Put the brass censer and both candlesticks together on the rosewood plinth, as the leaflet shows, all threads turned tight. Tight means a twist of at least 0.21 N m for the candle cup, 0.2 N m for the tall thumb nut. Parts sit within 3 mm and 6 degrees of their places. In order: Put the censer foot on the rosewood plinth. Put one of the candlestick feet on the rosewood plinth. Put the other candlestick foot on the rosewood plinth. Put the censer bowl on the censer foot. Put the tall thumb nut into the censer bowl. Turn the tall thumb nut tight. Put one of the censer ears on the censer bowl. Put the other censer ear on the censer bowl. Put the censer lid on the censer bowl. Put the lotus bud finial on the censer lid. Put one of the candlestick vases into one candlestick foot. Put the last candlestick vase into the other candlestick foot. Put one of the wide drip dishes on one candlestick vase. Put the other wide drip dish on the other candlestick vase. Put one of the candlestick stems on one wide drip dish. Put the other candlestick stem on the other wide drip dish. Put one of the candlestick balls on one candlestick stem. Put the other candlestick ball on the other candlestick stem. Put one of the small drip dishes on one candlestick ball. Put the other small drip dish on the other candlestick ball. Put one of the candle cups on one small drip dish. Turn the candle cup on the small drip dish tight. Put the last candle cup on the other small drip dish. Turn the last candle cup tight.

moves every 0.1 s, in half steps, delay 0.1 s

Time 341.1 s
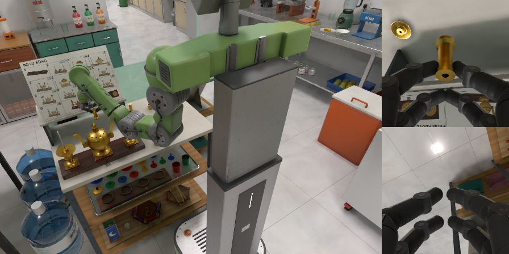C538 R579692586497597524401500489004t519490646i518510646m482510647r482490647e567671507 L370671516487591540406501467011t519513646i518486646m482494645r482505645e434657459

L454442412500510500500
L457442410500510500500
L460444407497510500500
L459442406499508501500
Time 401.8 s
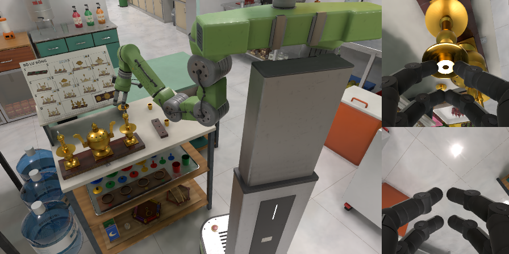C538 R659675553506597524403500523004t519490646i518510646m482510647r482490647e621654483 L410660505466594496511499401015t519515646i518484647m482494644r482506644e482643468

Lt499490496i502514494
L500500497499500501500i502513495
L500504497497500503500i502513495
L500506497496500504500i502514495
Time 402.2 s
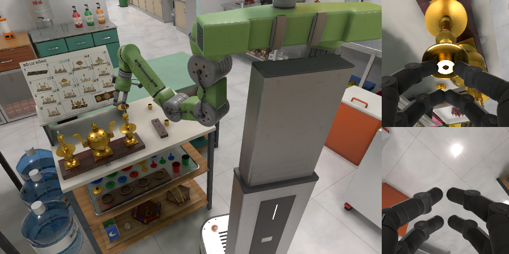C538 R659675553506597524403500523004t519490646i518510646m482510647r482490647e621654483 L410660505466594495511499401015t518515646i518484647m482494644r482506644e482643468

L501508499i502514494
L501508499i502514494
L501510499i502514494
L500510497i502514495
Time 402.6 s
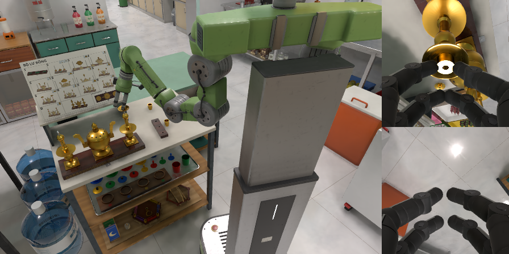C538 R659675553506597524403500523004t519490646i518510646m482510647r482490647e621654483 L410662505464593493511497401015t518515646i518484647m482494644r482506644e483645468

L501510499i502514495
L501510499i502514495
L503512497i502514494
L500512497i502514494
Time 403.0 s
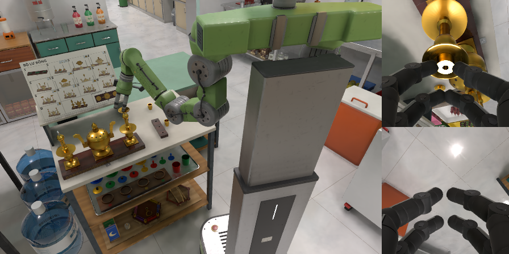C538 R659675553506597524403500523004t519490646i518510646m482510647r482490647e621654483 L410664505464593493511497401015t518515646i518484647m482494644r482506644e483647468

L500512497i502514494
L500510497i502514494
L501510499i502514495
L501508499i502514495
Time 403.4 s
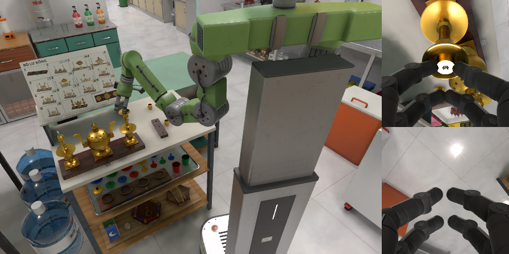C538 R659675553506597524403500523004t519490646i518510646m482510647r482490647e621654483 L410667505464593493511497401015t518515646i518484647m482494644r482506644e484648468

Li502514495
Li502514495
Li502514494
Li502514494
L500500497t500495499i501507498m500503499r500497499
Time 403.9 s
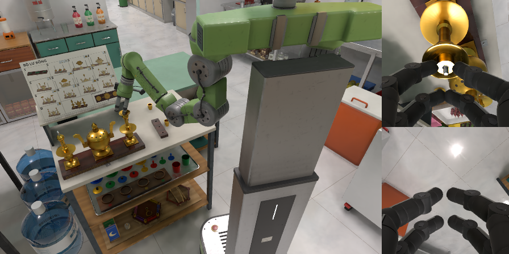C538 R659675553506597524403500523004t519490646i518510646m482510647r482490647e621654483 L410668505464593493511497401015t518515646i518484647m482494644r482506644e484649468

Lt500499500i500500501m500501500r500499500
Lt500501500i500499500m500499500r500501500
Lt500502500i500498500m500498500r500502500
Lm500498500r500502500
Lt500503500i500497500m500497500r500503500
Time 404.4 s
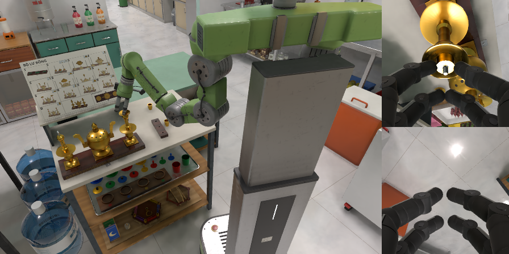C538 R660675553505597524403500523004t519490646i518510646m482510647r482490647e621654483 L410668505464593493511497401018t518517647i518483647m482492644r482508644e484649467

L501500499t500506500i500495500m500491501r500509501
Lt500507500i500494500m500490502r500510502
Li500494500r500509502
Lt501506500m500495501
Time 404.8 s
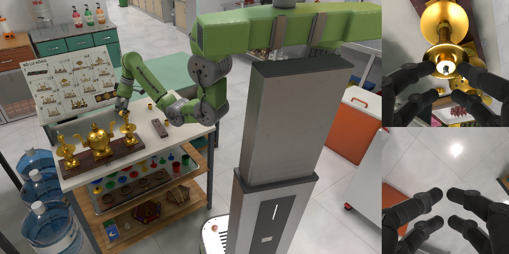C538 R660675553505597524403500523004t519490646i518510646m482510647r482490647e621654483 L410668505464593493511497401024t518520646i518481646m482483646r482516646e484649468

L504490499t501505501i500495501
L513468499t501502501i500497501r500502500
L514450501t500498500i500503499m500503499r500497499
L507448499t500493498i500510497m500509497r500492497
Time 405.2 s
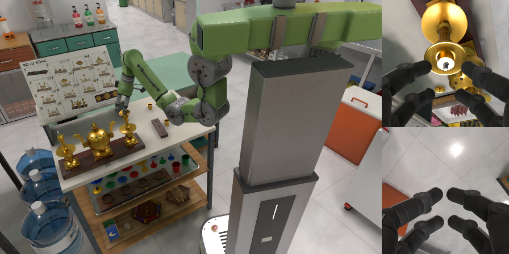C538 R659675553506597524403500523004t519490646i518510646m482510647r482490647e621654483 L411663505464593493511497401030t519524646i518477646m482481646r482519646e484646468

Re500502500 L500462497t500499500i500502500m500499500r500501500e497462503
L497482497t500500501i500500501m500499500r500501500e497478500
Lt500500501i500497502m500494502r500505502e499492501
Li500498501r500503501
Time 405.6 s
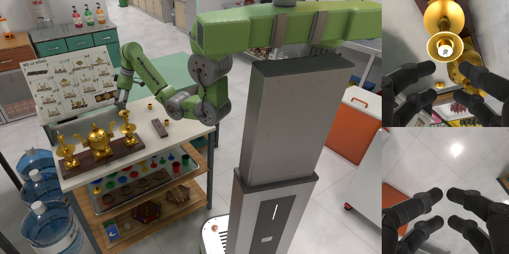C538 R660675553506597524403500523004t519490646i518510646m482510647r482490647e621654483 L411658505464593493511497401025t519522646i518481646m482482645r482518646e484641468

hold
B502503500
B507513500
B515526500
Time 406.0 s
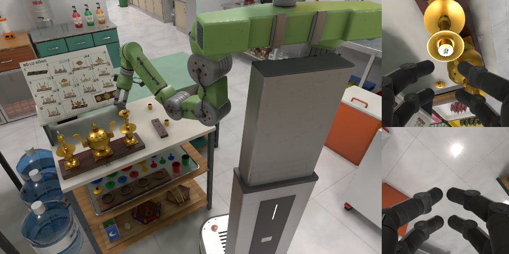C538 R659675553505597524403500523004t519490646i518510646m482510647r482490647e621654483 L411658505464593493511497401025t519520646i518480647m482480647r482520647e483641468

B523539500
L483510502 B529547500
B531551500
B530550500
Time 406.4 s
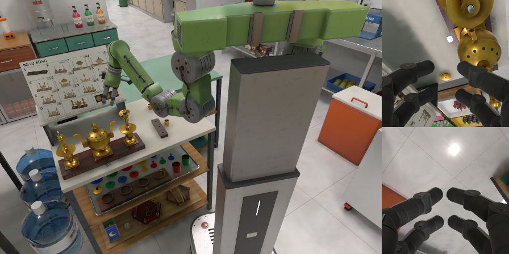C538 R641675559505597524403500523004t519490646i518510646m482510647r482490647e605654488 L393658511464593493511497401025t519520646i518480647m482480647r482520647e468641474

B526544500
B520534500
B512520500
hold
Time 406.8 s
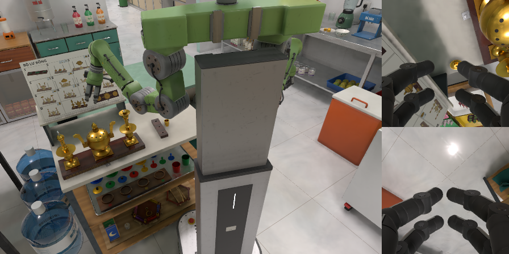C538 R621674567506597524403500523004t519490646i518510646m482510647r482490647e585654495 L373659518465593493511497401025t519520646i518480647m482479647r482520647e448641481

hold
L509494498500500500500
hold
hold
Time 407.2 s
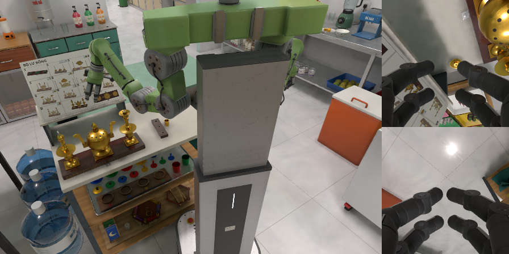C538 R623675566505597524403499523004t519490646i518510646m482510647r482490647e583654496 L375657518464593493511497401025t519520646i518480647m482479647r482520647e446641481

hold
hold
hold
hold
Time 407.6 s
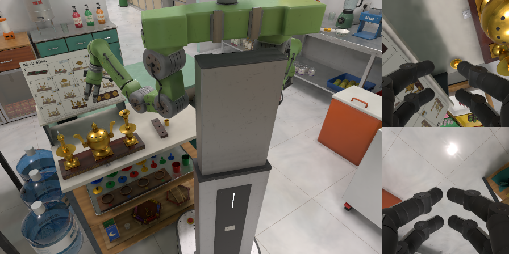C538 R621675567506597524403500523004t519490646i518510646m482510647r482490647e583654496 L373658519465593493511497401025t519520646i518480647m482479647r482520647e446641482

hold
L484514491
L460534482500502500500
L436552474501504499500
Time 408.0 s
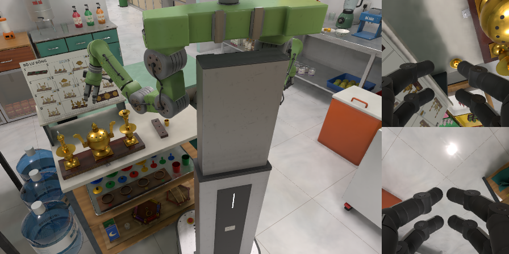C538 R622675566505597524403500523004t519490646i518510646m482510647r482490647e583654496 L370661517465593493511497401025t519520646i518480647m482479647r482520647e444643481

L425560467
L420564464503504500500
L420566464503506500500
L420566464
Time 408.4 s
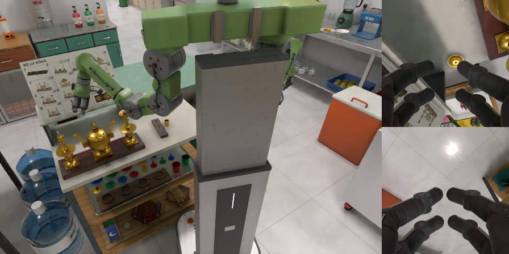C538 R621675566506597524403500523004t519490646i518510646m482510647r482490647e583654496 L356673511466594495508498400025t519520646i518480647m482479647r482520647e438647480

L419566463501504501500
L419566463503506503500
L420568464504506502500
L423570467
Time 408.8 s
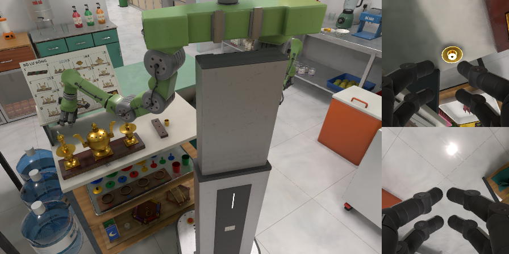C538 R622675566505597524403500523004t519490646i518510646m482510647r482490647e583654496 L339687503466594497505499400025t519520646i518480647m482479647r482520647e430649477

L428572470501504501500
L445572480
L464566489
L476556497
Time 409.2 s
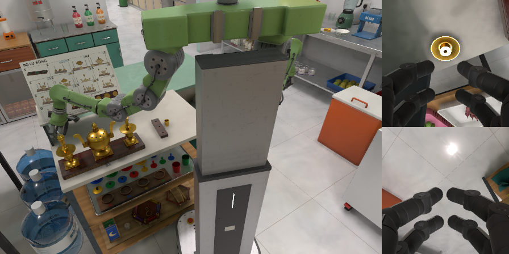C538 R621675566505597524403500523004t519490646i518510646m482510647r482490647e583654496 L326702498467594499503500400025t519520646i518480647m482480646r482520647e421647476

L484542501
L493522501
L500506500501500501500
L503498497
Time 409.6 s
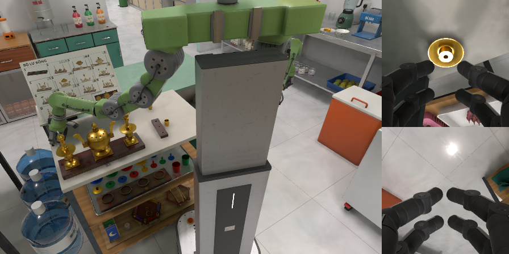C538 R621675567506597524403500523004t519490646i518510646m482510647r482490647e583654496 L323710498466594499503500400025t519520646i518480647m482479647r482520647e418645476

hold
hold
hold
L497514500500502500500
